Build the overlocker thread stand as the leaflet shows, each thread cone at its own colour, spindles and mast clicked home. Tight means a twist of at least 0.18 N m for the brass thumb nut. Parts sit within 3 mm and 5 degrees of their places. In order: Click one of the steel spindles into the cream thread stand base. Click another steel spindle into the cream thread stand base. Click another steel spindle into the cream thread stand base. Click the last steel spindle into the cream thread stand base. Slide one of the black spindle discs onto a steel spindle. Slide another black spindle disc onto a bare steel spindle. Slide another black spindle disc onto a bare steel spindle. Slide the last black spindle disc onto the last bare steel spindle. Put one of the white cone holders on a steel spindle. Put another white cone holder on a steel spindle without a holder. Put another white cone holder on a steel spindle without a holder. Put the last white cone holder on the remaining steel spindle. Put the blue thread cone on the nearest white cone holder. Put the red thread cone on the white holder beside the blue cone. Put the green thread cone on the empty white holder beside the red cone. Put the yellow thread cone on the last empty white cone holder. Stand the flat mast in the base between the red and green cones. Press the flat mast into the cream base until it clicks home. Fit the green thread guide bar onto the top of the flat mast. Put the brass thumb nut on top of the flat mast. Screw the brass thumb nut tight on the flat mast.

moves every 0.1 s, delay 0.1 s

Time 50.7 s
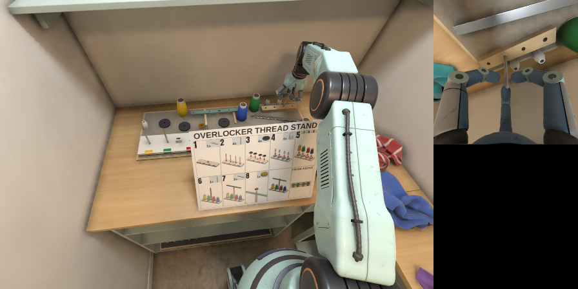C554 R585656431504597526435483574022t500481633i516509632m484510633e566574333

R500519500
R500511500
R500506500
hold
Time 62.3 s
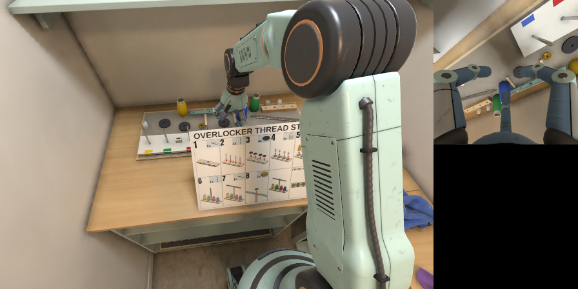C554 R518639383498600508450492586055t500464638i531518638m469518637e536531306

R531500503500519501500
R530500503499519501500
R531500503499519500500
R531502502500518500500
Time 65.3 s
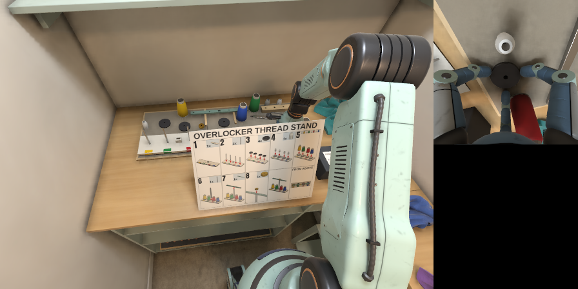C554 R575672386502600507563494577055t500464637i531518638m469518637e562549322

R500502500500500500500
R500502500
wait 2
R500502501t500504496i496498495m504498495
R500503501
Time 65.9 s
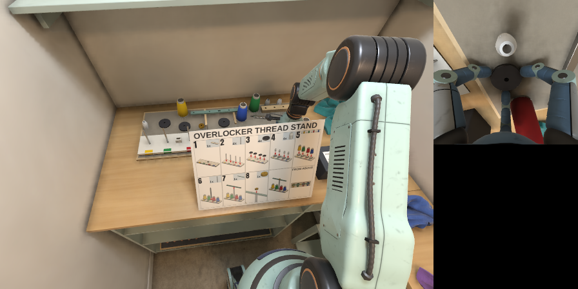C554 R575672386501600506563494577055t500465637i531518637m470518637e562549322

R501503501m503498496
R500502500t500500501i501500500m499500500
Rt500500503i497498500m502498500
R500501500t500501502i495497499m504497499
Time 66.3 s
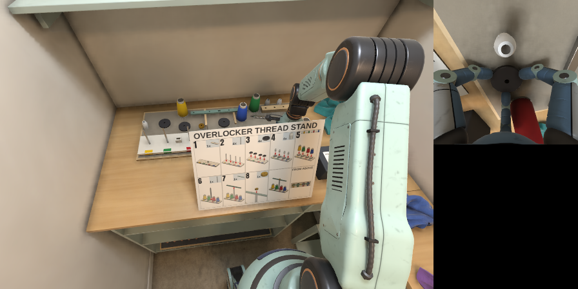C554 R575673386501600507563494577049t500467634i528517633m472516633e562549323

R500502500
Rt500503498i495497497m505498497
hold
hold
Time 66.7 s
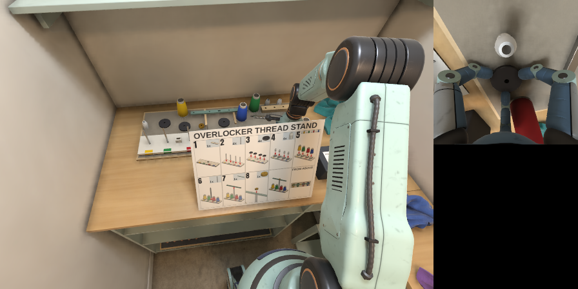C554 R575673386501600507563494577047t500468634i527516633m473515633e562550323

R500496500t500503499
R499489500
R496479500500499500500
R491471499500498500500t500504499i494496498m506498498
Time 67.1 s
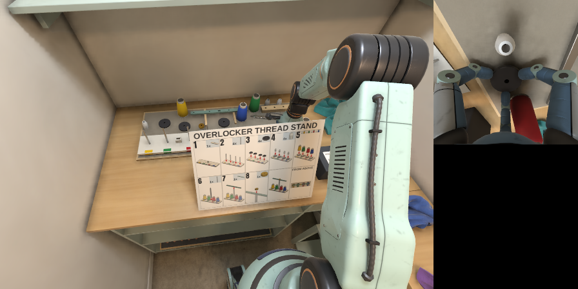C554 R575670386502600507563494577047t500468634i527516633m473515632e562548321

R481463497500494500500t500505498i493496497m507497497
R473458496500490500500
R468459496500488500500i492495496
R465461496499487500500
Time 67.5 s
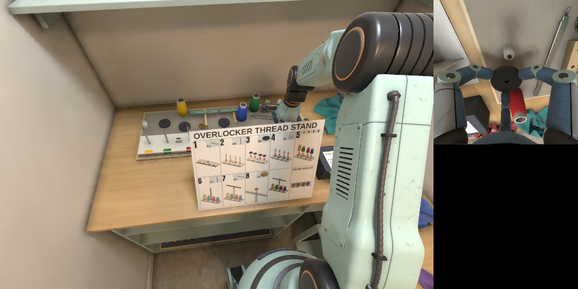C554 R564652385501600508552493585047t500468634i528516633m473515632e555536313

R461465495499486501500
R457470495500486501500
R453479495500486500500
R449486495499485500500
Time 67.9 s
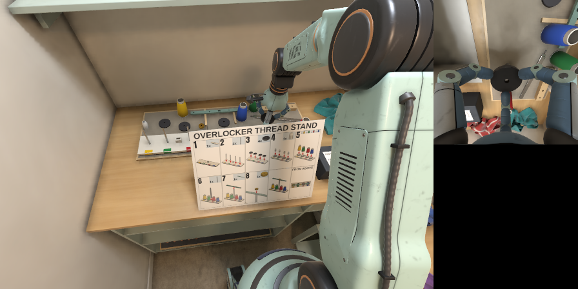C554 R545638382499600507533493594047t500468634i528516633m473515632e547529306

R449494496499487501500
R447498496500488501500
R448502496500491500500
R448505497500494500500
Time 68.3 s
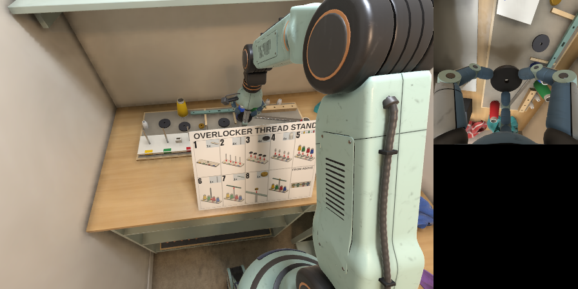C554 R522637381499600507515494599047t500468634i528516633m473515632e538529305

R449507499
R450509499
R456508499
R464507500
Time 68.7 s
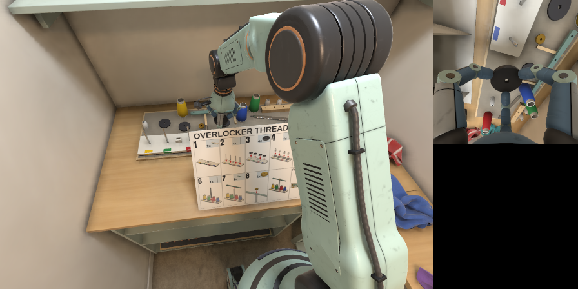C554 R500640380498600506513494599047t500468634i528516633m473515632e528534307

R473505500
R480504500
R489502500
R496502500
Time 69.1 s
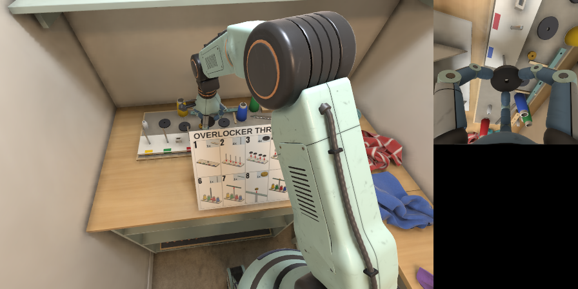C554 R491642380498600506513494599047t500468634i528516633m473515632e523537308

R499500500
hold
Rt500505498m507498498
hold
hold
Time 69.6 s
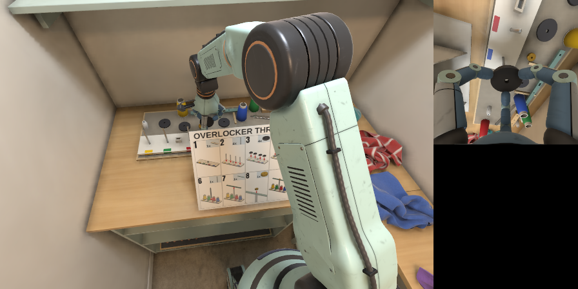C554 R491642380498600506513494599047t500468634i528516633m473516633e523537308

R500503499
R500506497
R500507498
R500508500
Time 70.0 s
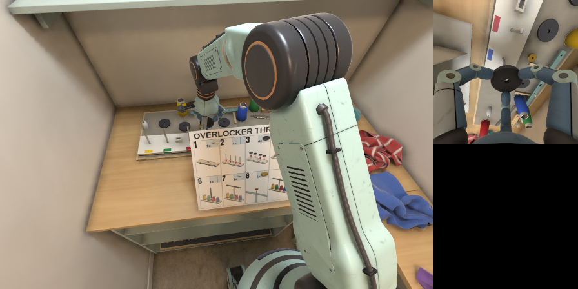C554 R491644380498600506513494599047t500469633i528516633m473516633e523537308

R500508500
R500508500
R500511500
R500515500
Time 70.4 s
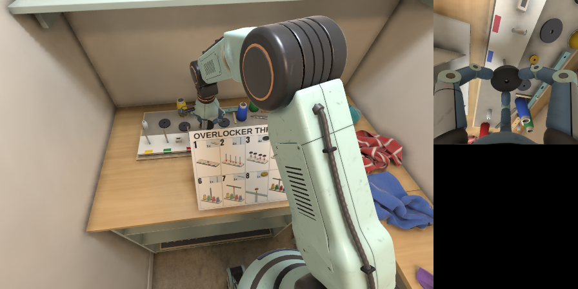C554 R491648380498600506513494599047t500469633i528516633m473516633e522539310

R500522500
R501527500
R501530500
R500528501
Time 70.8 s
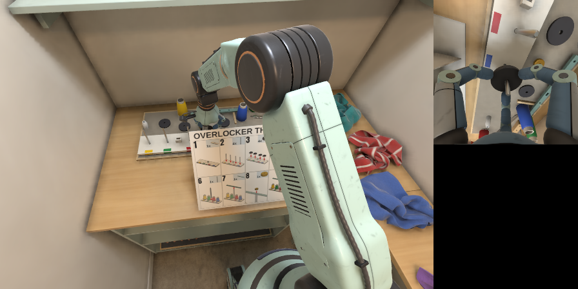C554 R491658380498600506513494599047t500469633i528516633m473516633e521544314

R500523501
R500517500
R500511500
R500506500
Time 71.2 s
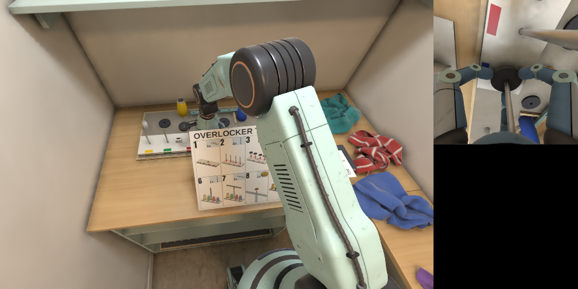C554 R491667380498600506513494599047t500469633i528516633m473516633e519549317

hold
hold
Rt500503499i496498498m503499499
R500500500t500499500i499500500m500499500
R500499500t500498503i502501503m498501501
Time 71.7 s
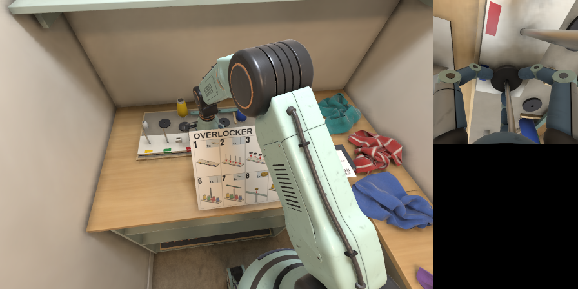C554 R491668380498600507513494599047t500468634i528516633m473516633e519549317

R500497501t500497505i503501505m497502503
R500491501i503501504
R500483500t500499502
R500473499t500500499m498501502
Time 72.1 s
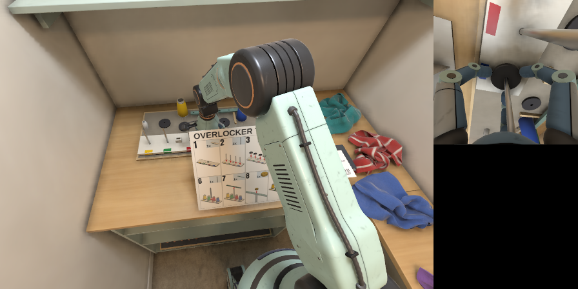C554 R491666380498600507513494599053t500465638i531517637m471517635e520548316

R500464500
R500458500t500499499i500501500
R500458500
R500462501
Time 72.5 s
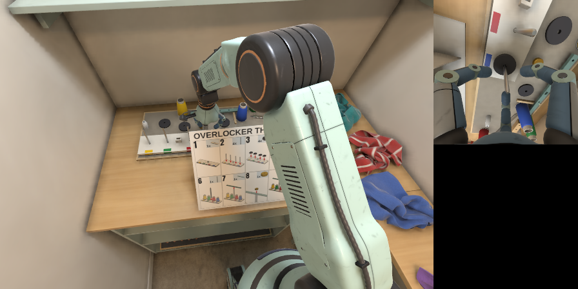C554 R491649380498600507513494599055t500465637i531518638m469518637e523538309

R500469501
R500479500
R499485500
R499492500
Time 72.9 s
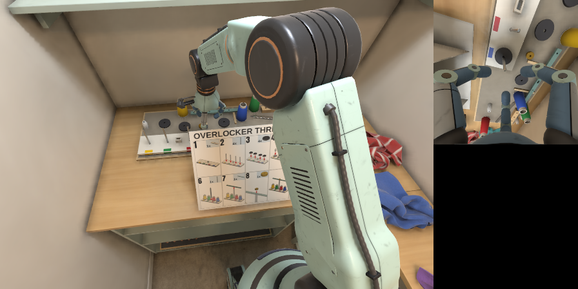C554 R491637380498600507513494599055t500465637i531518638m469518637e524534306

hold
hold
hold
B500503500
B500507500
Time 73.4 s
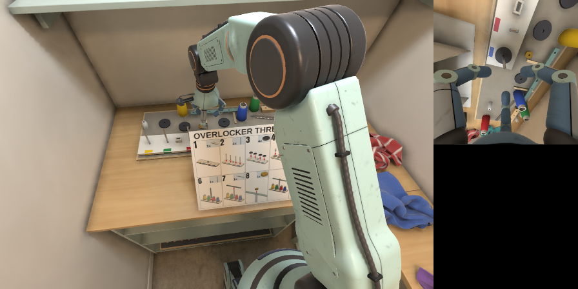C554 R491636380498600506513494599055t500465637i531518638m469518637e524534306

B500511500
B500515500
B500519500
B500523500
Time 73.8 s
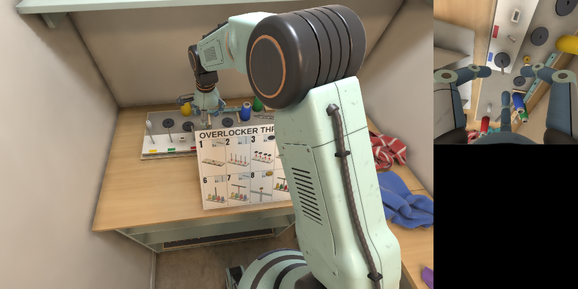C554 R491636380498600506513494599055t500465637i531518638m469518637e524534306

B500527500
B500530500
B500532500
B500534500
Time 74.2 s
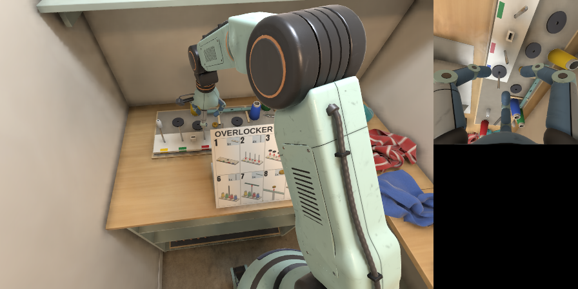C554 R491636380498600506513494599055t500465637i531518638m469518637e524534306

B500535501
B500537501
B500538500
B500537500
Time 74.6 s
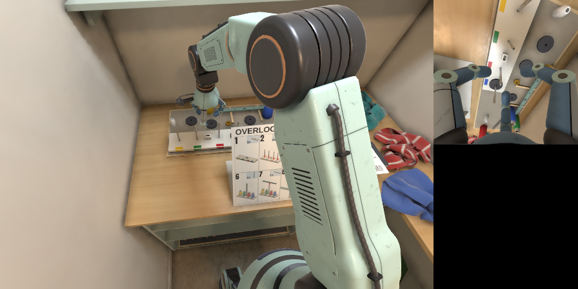C554 R491636380498600507513494599055t500465637i531518638m469518637e524534306

B500536500
B500535500
B500533500
B500531500
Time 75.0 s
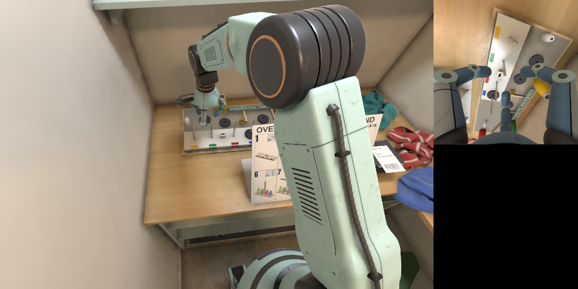C554 R491636380498600507513494599055t500465637i531518638m469518637e524534306

B500529500
B500526500
B500522500
B500519500
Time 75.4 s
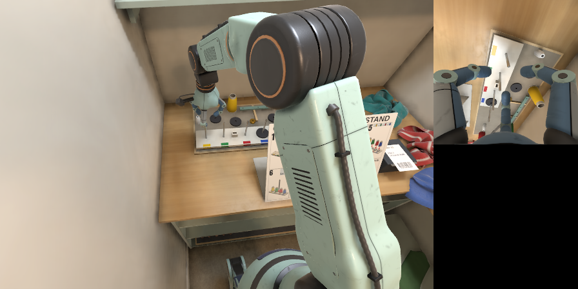C554 R491636380498600507513494599055t500465637i531518638m469518637e524534306

B500514501
B500510501
B500505500
hold
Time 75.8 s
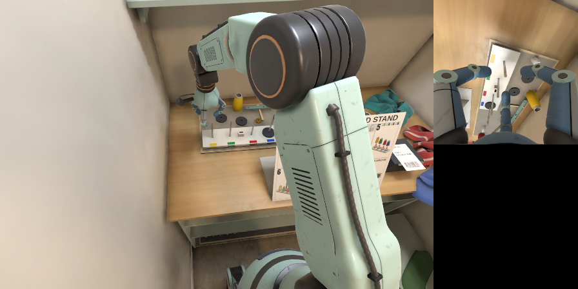C554 R491636380498600507513494599055t500465637i531518638m469518637e524534306

hold
hold
hold
hold
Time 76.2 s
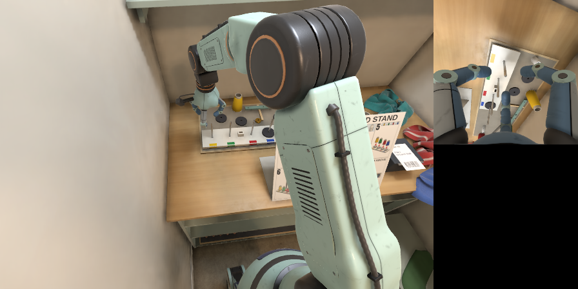C554 R491636380498600507513494599055t500465637i531518638m469518637e524534306

R507500503500499500500
R516500507500498500500
R526500511500497500500
R534500515500496500500
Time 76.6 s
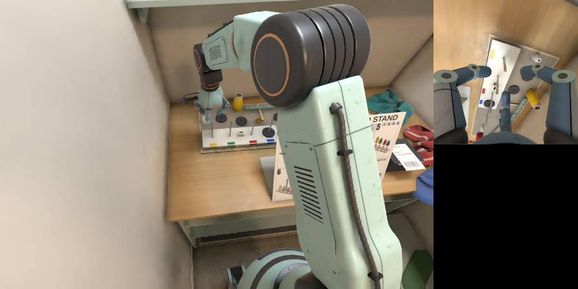C554 R497636383498600506510494599055t500465637i531518638m469518637e527534307

R541500518500495499500
R544500520500494499500
R546500520500493499500
R547500520499492499500
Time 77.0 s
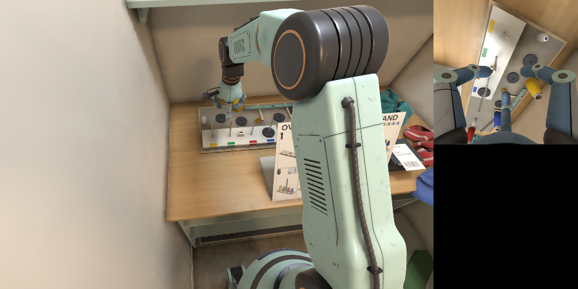C554 R516636391498600506501494600055t500465637i531518638m469518637e535536311

R547500521499492499500
R547500521500492499500
R547501520500491499500
R546503520500491498500
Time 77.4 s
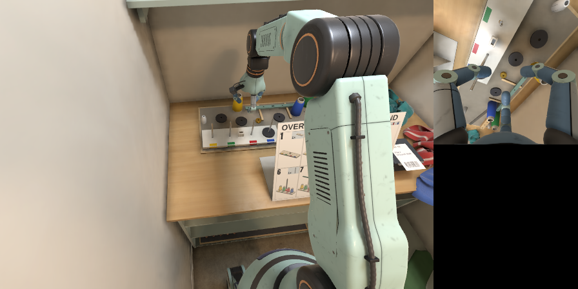C554 R537636400498600505488495599055t500465637i531518638m469518637e544541317

R546509520500492498500
R543516519500492499500
R540525517500492499500
R537532516501492499500
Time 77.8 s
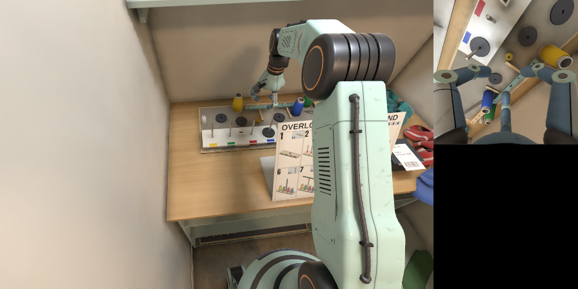C554 R556643408500600503476497597055t500465637i531518638m469518637e553551324

R533535515501493499500
R531535514500493499500
R528533512500494499500
R523527510501496499500
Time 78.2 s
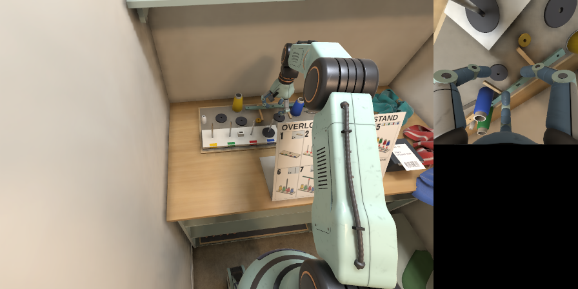C554 R569656413500600503466497594055t500465637i531518638m469518637e558562330

R517520508501497499500
R513515506
R507508503500499500500
R503504501
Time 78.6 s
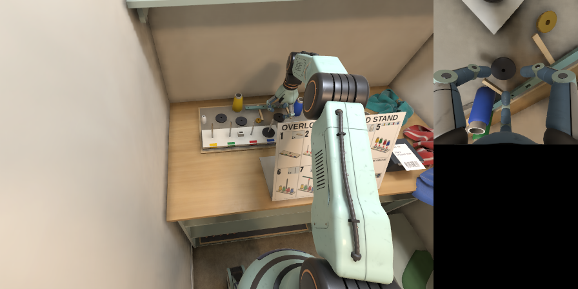C554 R576664416501600503462497593055t500465637i531518638m469518637e563574333

hold
hold
R500500500
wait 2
R501506499
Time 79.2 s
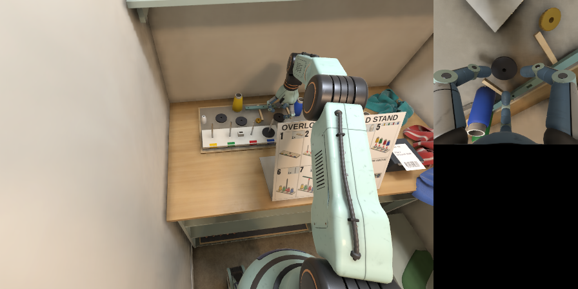C554 R577665417501600504462497593055t500465637i531518638m469518637e563574334

R502512498
R502516498
R501516500
R500512500
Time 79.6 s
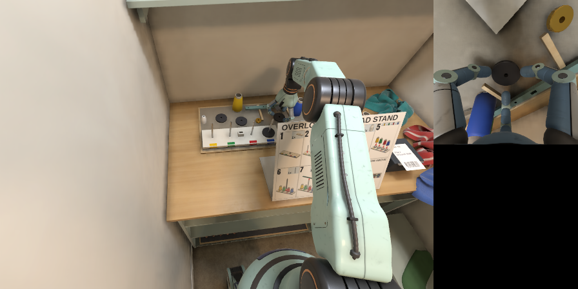C554 R577671416501600503462497593055t500465637i531518638m469518637e563577334

R500507500
R500503500
hold
hold
R500502500t500505496i496498495m504497495
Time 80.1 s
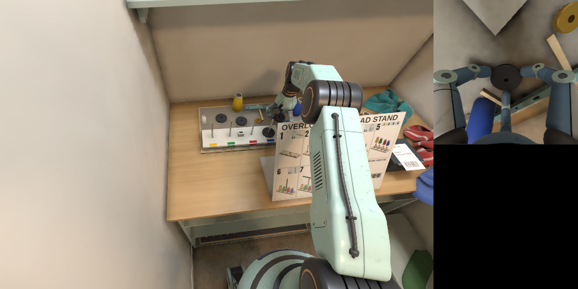C554 R577672416501600503462497593055t500465637i531518638m469518637e563578335

R500503500
R500503501i496498496m504497496
R500502501t500499501i500499500m501500500
R500502500t500500502i497497500m504498500
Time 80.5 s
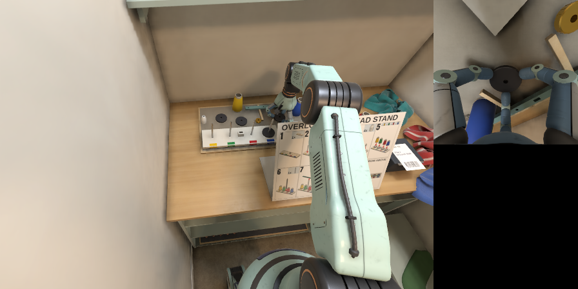C554 R577673416501600503462497593049t500468633i528517634m472516633e563579335

Rt500502502i496497500
Rt500503500i495497498m505497498
R500503500
Rt500503498
hold
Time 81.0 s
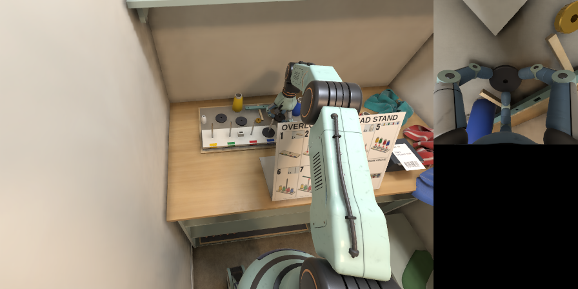C554 R577673416501600503462497593048t500467634i528516634m473516633e563579335

R500502500
R500497500
R499490500
R495480499
R490473497t500504499i496497498m504496498
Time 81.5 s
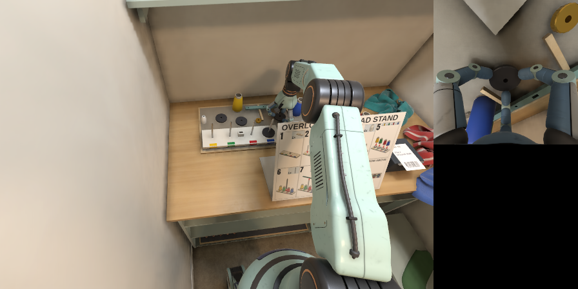C554 R576669416501600504462497593047t500468634i527516634m473516633e563575334

R481467493
R472463490500501500500t500505498i494496497m505495497
R468463487500505500500
R467465483499510500500
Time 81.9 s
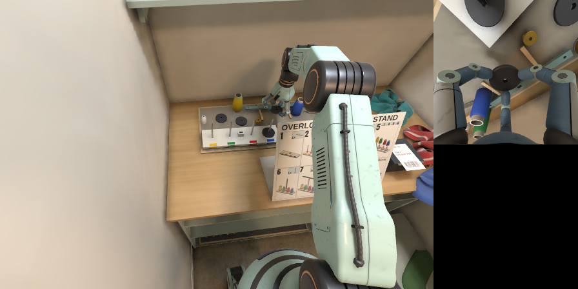C554 R566654412501600504465496594047t500468634i527516633m473515633e557560329

R469468477499513500500
R471472471499514500500
R470480466499514500500
R470489466500514500500
